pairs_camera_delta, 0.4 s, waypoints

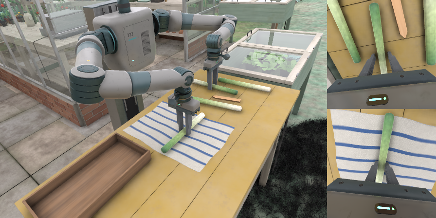R 94 95 949, 10 82 56, -76 -31 58, 28. L 285 -136 1257, 10 82 56, -64 48 -59, 47. Base. Camera 636, -9 -82 -56

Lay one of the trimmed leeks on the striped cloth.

R: position x=+0 y=-1 z=+1 grip=+15 | L: position x=+0 y=+0 z=+0 grip=-6 | base forward=+0 left=+0 turn_left=+0.0
